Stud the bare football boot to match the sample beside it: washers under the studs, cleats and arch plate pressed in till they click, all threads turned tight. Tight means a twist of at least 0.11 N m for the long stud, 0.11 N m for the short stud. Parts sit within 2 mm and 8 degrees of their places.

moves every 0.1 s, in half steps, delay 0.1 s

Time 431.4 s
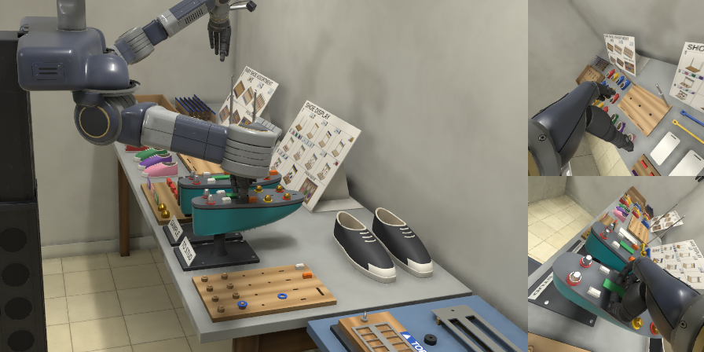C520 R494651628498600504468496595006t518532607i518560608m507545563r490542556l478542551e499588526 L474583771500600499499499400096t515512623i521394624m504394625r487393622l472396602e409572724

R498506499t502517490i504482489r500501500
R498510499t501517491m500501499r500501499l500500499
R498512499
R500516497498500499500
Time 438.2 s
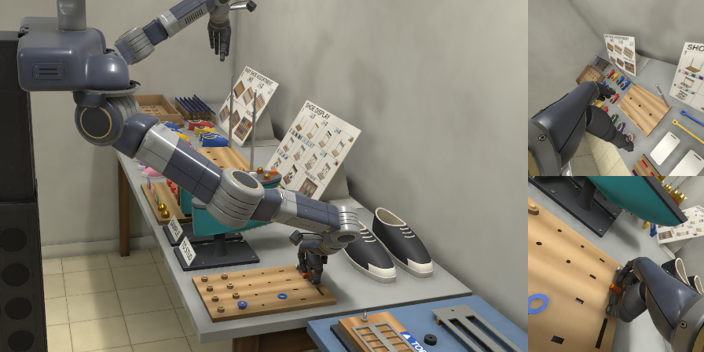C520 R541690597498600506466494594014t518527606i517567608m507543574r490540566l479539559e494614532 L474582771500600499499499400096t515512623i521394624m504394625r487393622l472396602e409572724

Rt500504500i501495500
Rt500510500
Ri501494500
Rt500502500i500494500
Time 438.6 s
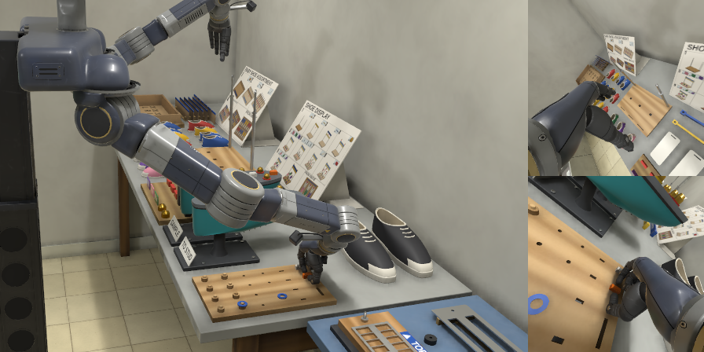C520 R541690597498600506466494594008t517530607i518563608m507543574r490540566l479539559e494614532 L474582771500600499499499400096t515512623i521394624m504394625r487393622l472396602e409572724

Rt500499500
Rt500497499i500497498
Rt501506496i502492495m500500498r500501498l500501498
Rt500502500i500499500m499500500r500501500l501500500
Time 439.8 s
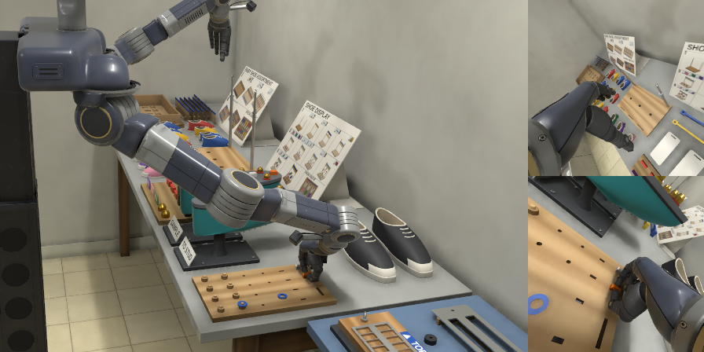C520 R541690597498600506466494594000t518535606i519556608m506543569r490540561l479540555e494614532 L474582771500600499499499400096t515512623i521394624m504394625r487393622l472396602e409572724

R497486498t500504498i499495497m500500497l500500498
R497474500t500503499i499496498m500500497r500501497l500500498
R497462505t500502499i500497498m500501498l500501499
R495452514m500501500r500502500l500501500e510474493
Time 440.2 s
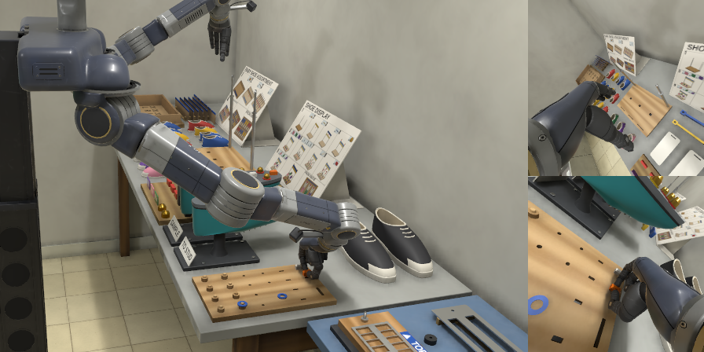C520 R540688597498600506466494594000t518535606i519556608m506543565r490541558l479540553e494612530 L474582771500600499499499400096t515512623i521394624m504394625r487393622l472396602e409572724

R493432527t500502499i500498499m500501502r500501502l500500501e513462492
R489414539t500501499m500500503l500499502e517456497
R487402545m500500503r500499502l500499502
R489400546r500499502
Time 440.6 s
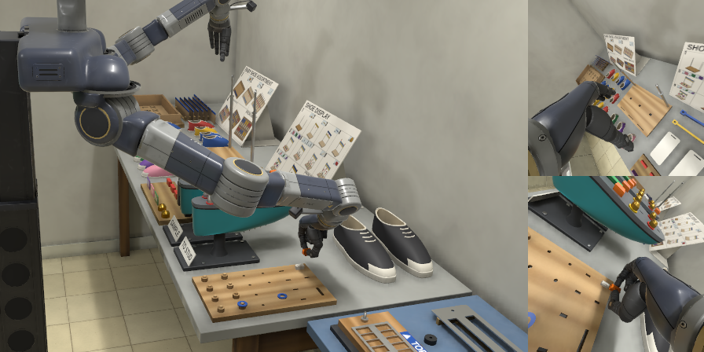C520 R539674603498600506466494594001t518534606i519556608m506544566r490542559l478540553e496605528 L474582771500600499499499400096t515512623i521394624m504394625r487393622l472396602e409572724

R490400549l501500501e517452517
R486406554m500500501e519450526
R482424570e518460540
R480446586e520472561
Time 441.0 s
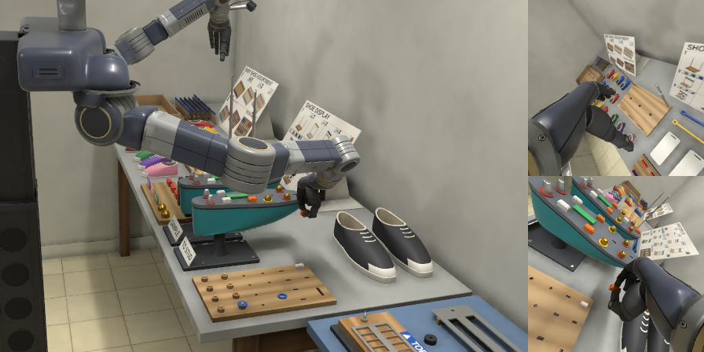C520 R537652614498600505466494594000t518534606i519556608m506544568r490541561l479540555e500594530 L474582771500600499499499400096t515512623i521394624m504394625r487393622l472396602e409571724

R479472595i501497498e516488573
R481492592r500500499e513496578
R484502570t500502500e506502561
R489502543m500500499e503502541
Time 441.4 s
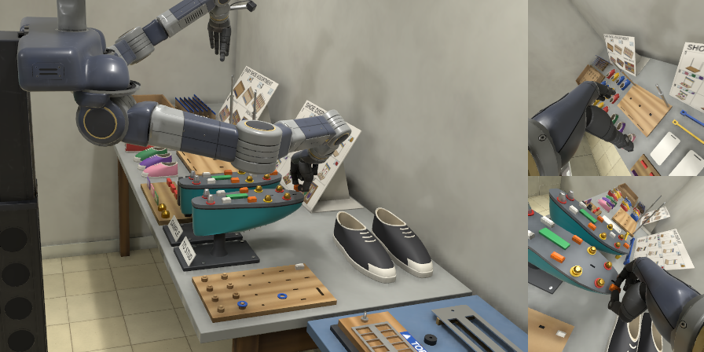C520 R533645634497600505466494594000t518534606i519556608m506544568r490541561l479540555e503590544 L474583771500600499499499400096t515512623i521394624m504394625r487393622l472396602e409572724

R493500520t500503499i500496498l500500499
Rm500500498r499501499
Rl500501499
Rt501503499
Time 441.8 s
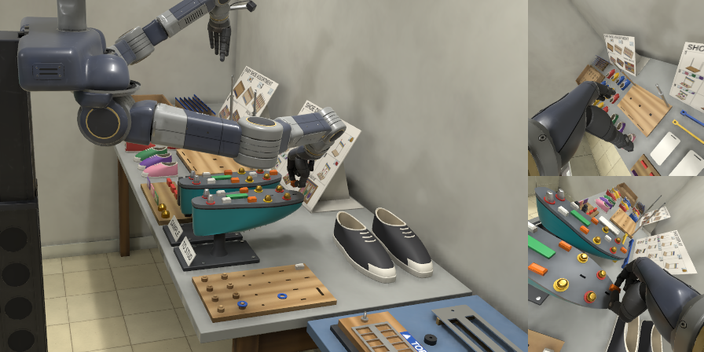C520 R532646640498600505466494594000t517534606i519555607m506544567r490541560l479540554e503590549 L474582771500600499499499400096t515512623i521394624m504394625r487393622l472396602e409572724

Ri501497499
hold
Rm500500501
Rt500502499l500499501
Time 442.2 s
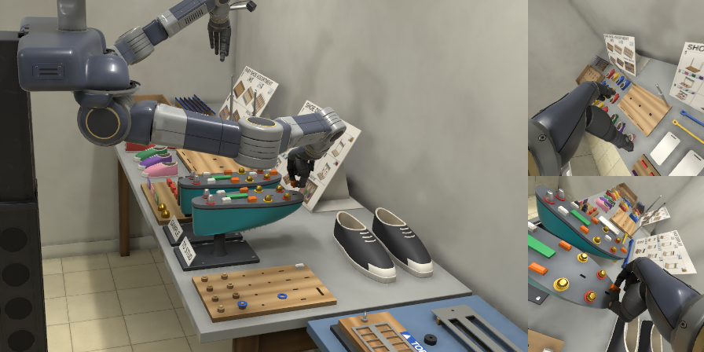C520 R532646640498600506466494594000t518534607i519555608m506544567r490542560l478541554e503590549 L474583771500600499499499400096t515512623i521394624m504394625r487393622l472396602e409572724

Ri500498499m500500502r500499501
Rt500501499m500500502r500499502l501499502
R500506497502502501500i500499499m500500502
R500516497502506504500m500500502r500500502l501500502
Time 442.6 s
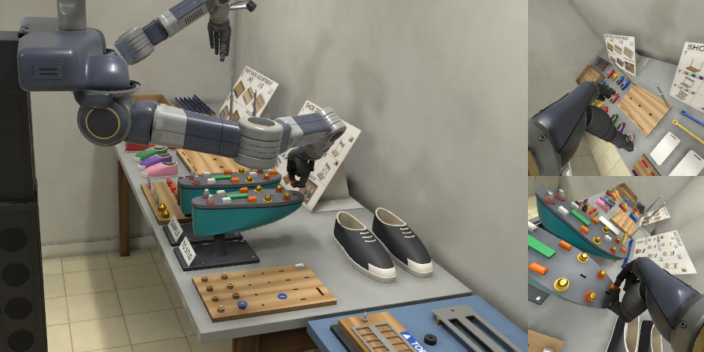C520 R532646640498600506466494594001t518534607i519555608m506544568r490541561l478540555e503590549 L474583771500600499499499400096t515512623i521394624m504394625r487393622l472396602e409572724

R501518496t500501500m500500502r500500502
R500516497t500502500i500497499
R500514497t500503499i500496498m500500499r500500499l500500499
R497512498m500500498r500500498
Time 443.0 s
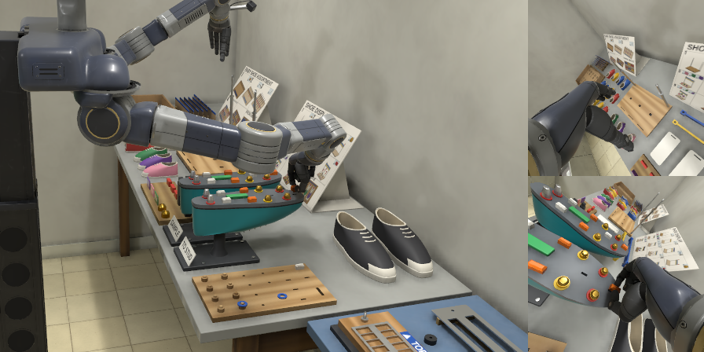C520 R532649640496600506469493595001t518534607i519556608m506544571r490541563l479540557e503593549 L474583771500600499499499400096t515512623i521394624m504394625r487393622l472396602e409572724

R497506498500502500500l500500498
Ri500497499
Rt500502499
hold
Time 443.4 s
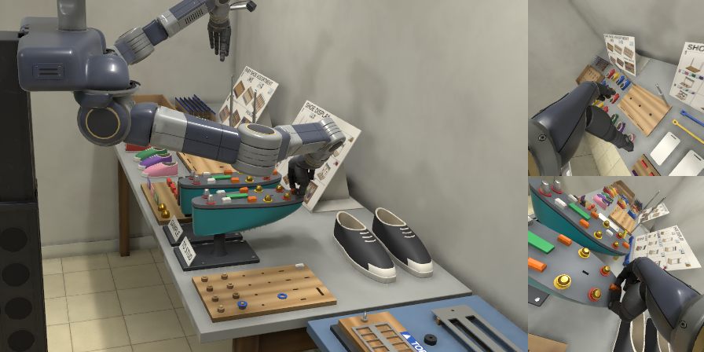C520 R532651640496600506470493595000t518534607i519555608m506544569r490541561l478540555e503594549 L474583771500600499499499400096t515512623i521394624m504394625r487393622l472396602e409572724

Rt501503499i501497498m500500501r500500501l501500501
R500500497t501508496i502493495
R500502497t502514493i503488492m500500499r500501499l500501499
R497504498t502518490i503484489m500500497r500500497
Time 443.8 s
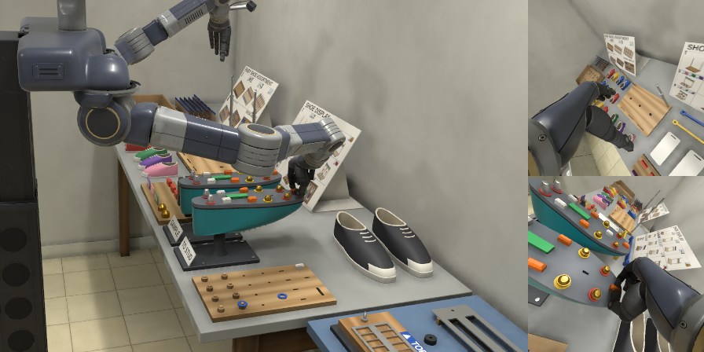C520 R532651640496600506470493595000t518534607i519555608m506544569r490541562l479540556e503594549 L474583771500600499499499400096t515512623i521394624m504394625r487393622l472396602e409572724

R497506498r500500497l500501498
R498508496m500500497r500501497l500501498
R498512496m500500497l500501498
R498514496r500501498l500501498
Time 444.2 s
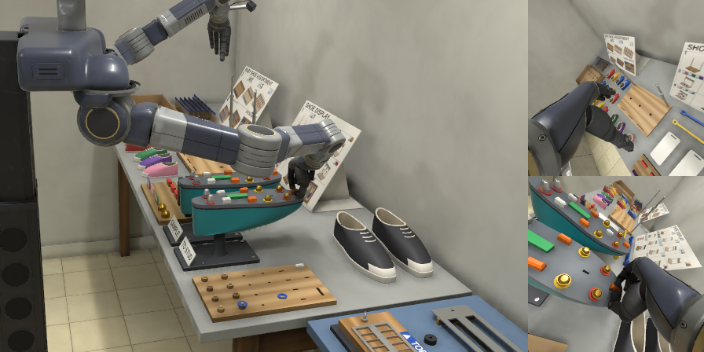C520 R532652640496600507470492595000t518534606i519555608m506544566r490541559l478541553e503595549 L474582771500600499499499400096t515512623i521394624m504394625r487393622l472396602e409572724

R498518496
Rm500501499r500501498
hold
R500512497
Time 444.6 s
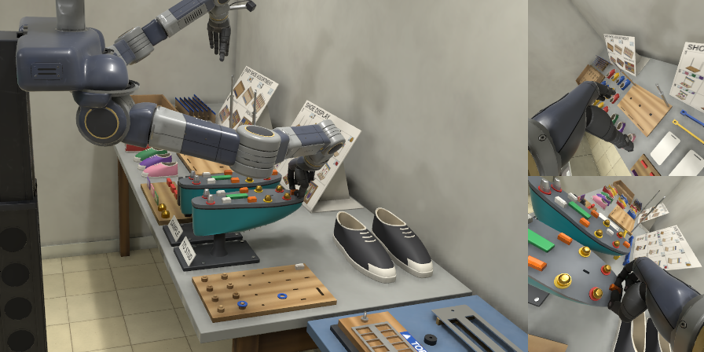C520 R532652640496600507470492595000t518534606i519555607m506544564r490542557l478542551e503595549 L474582771500600499499499400096t515512623i521394624m504394625r487393622l472396602e409572724

R500506497
R498500496
R498496496e502492501
R500494497
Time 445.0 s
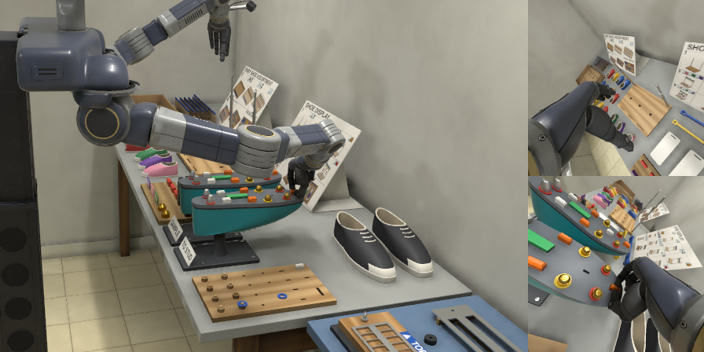C520 R532652640496600506470493595000t518535606i519555608m506545563r490543556l478542551e503595549 L474583771500600499499499400096t515512623i521394624m504394625r487393622l472396602e409572724

R498492499
hold
hold
Rt502515492i503487491
Rt501506497i501495497
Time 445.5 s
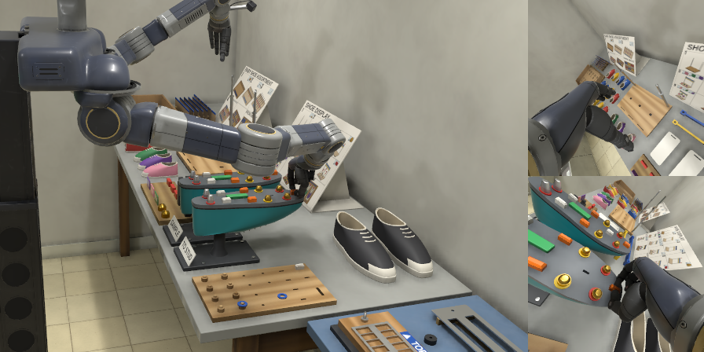C520 R532652640496600506470493595000t518534607i519555608m506545563r490543556l478542551e503594549 L474582771500600499499499400096t515512623i521394624m504394625r487393622l472396602e409572724

Rt500499500i500501500
R500494497t500498500i500502500
Rt500496501i500504500
Rt500496501i500505500
Rt500496499i499507499m500499504r500499502l500499501
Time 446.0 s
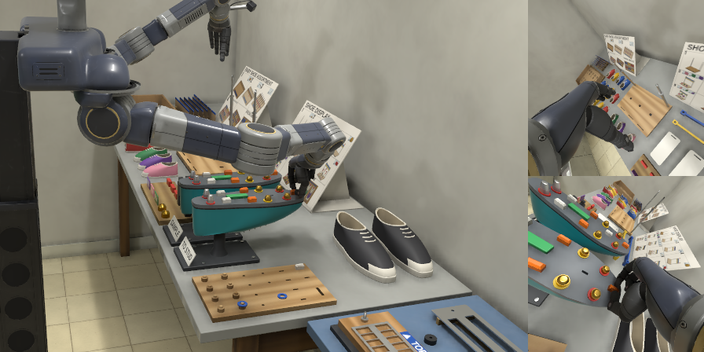C520 R532651640496600507470492595004t518532607i519557608m506545563r490543556l478542551e503593549 L474582771500600499499499400096t515512623i521394624m504394625r487393622l472396602e409572724

Rt500499499m500499507r500498506l501497503
Rt500501499i499503500m500498507r500499505l501497504
Rm500500506r500499503l501499505
Rm500500504r500498504l500500504
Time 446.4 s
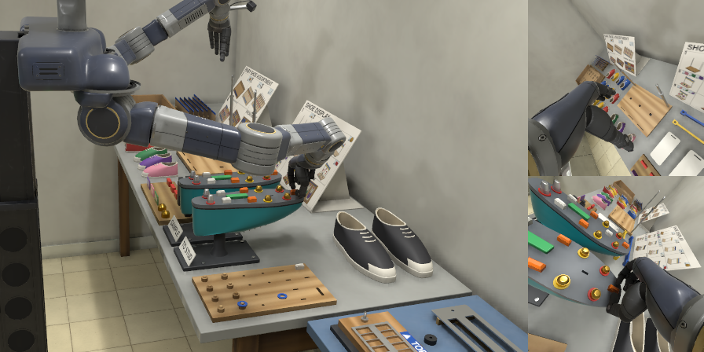C520 R532651640496600506470493595009t518529607i518564608m506543570r490541560l478539554e503593549 L474583771500600499499499400096t515512623i521394624m504394625r487393622l472396602e409572724

R497498498m500501503l500500503
R497496498r500499503
R498482496r500500502l501500502
R499466494
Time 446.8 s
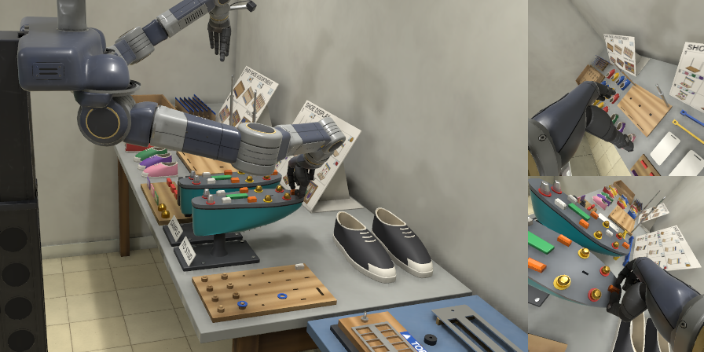C520 R532651640496600506470493595009t518530607i518564608m507543574r490539564l478539558e503593549 L474583771500600499499499400096t515512623i521394624m504394625r487393622l472396602e409572724

R502460480r500501501
R506462457501498498500
R513474426e497486449
R519486401500498500500e492490435
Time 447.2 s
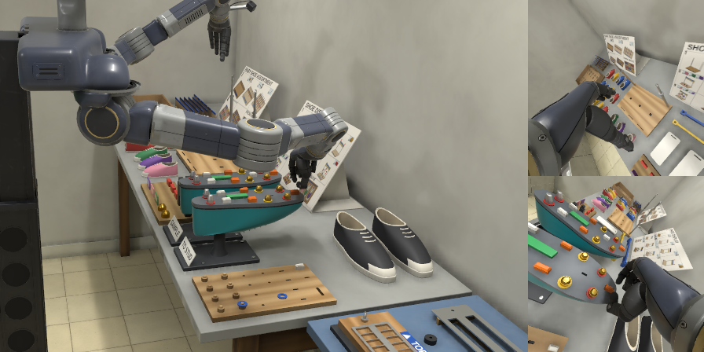C520 R533644636497600507469493595009t518530607i518564608m507544574r490540566l479539560e503590545 L474583771500600499499499400096t515512623i521394624m504394625r487393622l472396602e409572724

R519504391e488506435
R516524398500498500500e483518441
R509558425498496499500e484532464
R501590454e488546486
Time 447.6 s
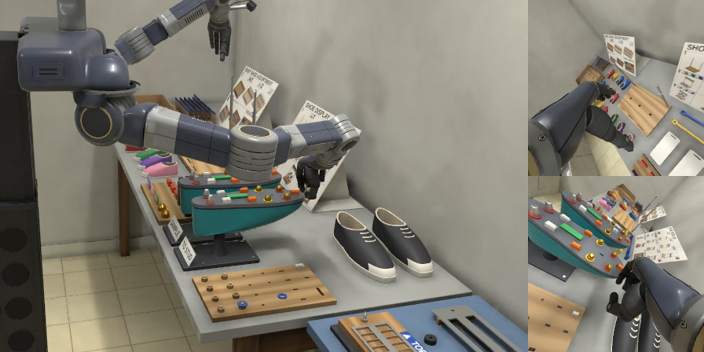C520 R537645615497600507468493594009t518530607i518564608m507544574r490540566l479539560e500591529 L474582771500600499498499400096t515512623i521394624m504394625r487393622l472396602e409571724

R497606476e491556506
R496610485500498500500e489554512
R494606488
R494598491500498497500
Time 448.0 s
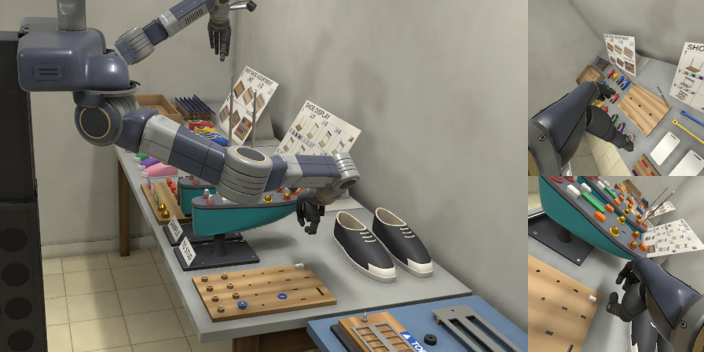C520 R537666608497600506466493594009t518530607i518564608m507544574r490540566l479539560e497602528 L474583771500600499499499400096t515512623i521394624m504394625r487393622l472396602e409572724

R496576495
R497550498
R498524499
hold
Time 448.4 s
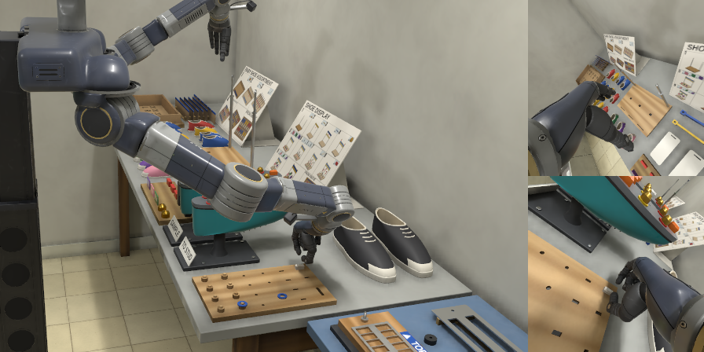C520 R537683607498600506465494594009t518530607i518564608m507544574r490540566l479539560e495611532 L474582771500600499499499400096t515512623i521394624m504394625r487393622l472396602e409572724

hold
hold
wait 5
R497508500
R495518504
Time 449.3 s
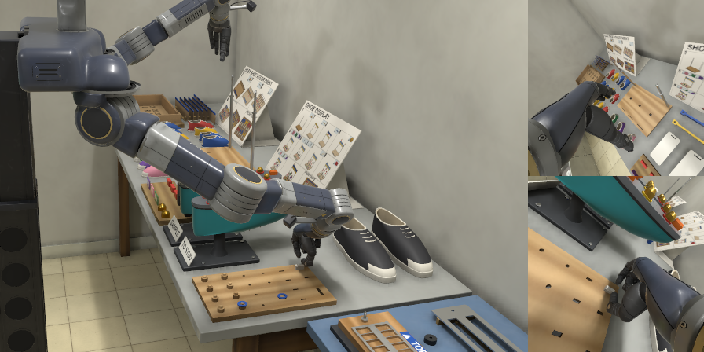C520 R537684607498600506465494594009t518530607i518564608m507544574r490540566l479539560e495611533 L474582771500600499499499400096t515512623i521394624m504394625r487393622l472396602e409572724

R495520504
R497516500e502502511
R497514498
R498512499
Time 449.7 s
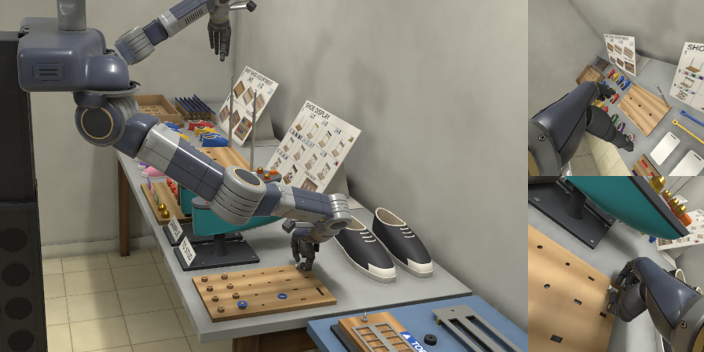C520 R536688608498600506465494594009t518530607i518564608m507544574r490540566l479539560e495613535 L474583771500600499499499400096t515512623i521394624m504394625r487393622l472396602e409572724

hold
hold
hold
Rt500505500i501495500
hold
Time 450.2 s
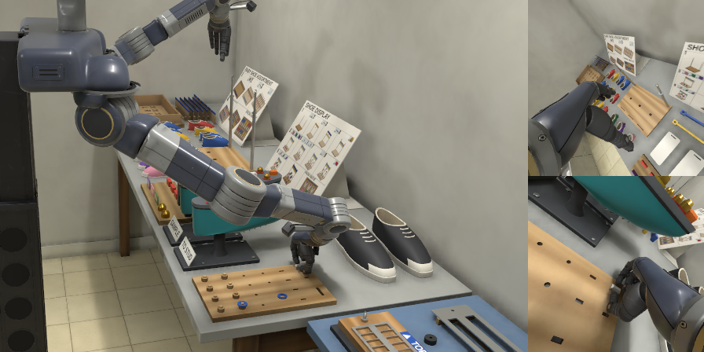C520 R536690608498600506465494594009t518530607i518564608m507544574r490540566l479539560e495614535 L474582771500600499499499400096t515512623i521394624m504394625r487393622l472396602e409572724

Ri501494500
hold
R497500498t500500499
Rt500503496i501494496m500500499r500500499l500500499
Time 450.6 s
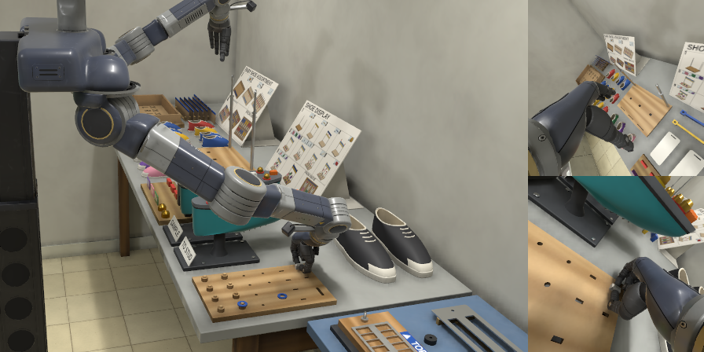C520 R536690608498600506465494594001t518535607i519558608m507544574r490540566l479539560e495614535 L474582771500600499499499400096t515512623i521394624m504394625r487393622l472396602e409572724

Rt501510493i502488492m500500497r500500497l500500497
Rt501513492i502487491
Rt502511494i502490494m500500497r500500497l501500497
Ri502489495m500500497r500500497l501501498
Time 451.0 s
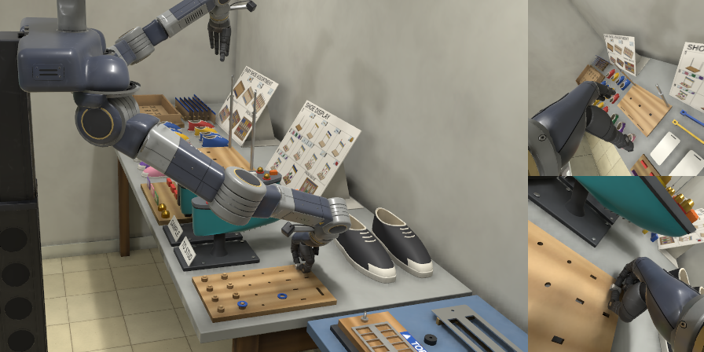C520 R536690608498600506465494594000t518535605i519556607m507544571r490540563l479539557e495614535 L474582771500600499499499400096t515512623i521394624m504394625r487393622l472396602e409572724

Rt501510496i500490496m500500497l501501498
Rt501508496i500492496m500500497r500500497l500500498
Rt501507497i500493497m500500497l500500498
R500492497t501504498i501496498m500500497r500501497l500500498
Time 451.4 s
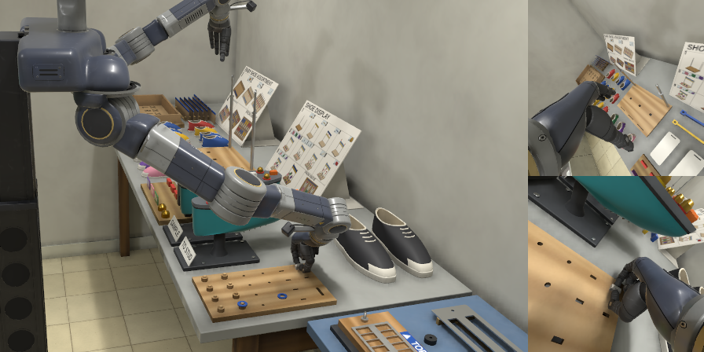C520 R536690608498600506465494594000t518535606i519555608m507544568r491540560l479540555e495614535 L474582771500600499499499400096t515512623i521394624m504394625r487393622l472396602e409572724

R500482497t501503498i501497498m500500497l500501498
R500470497t500502499i500498499m500501498
R497462498t500501499i500499499m500501500r499501500l500501500
R496448495m500500502r499501502l500500501
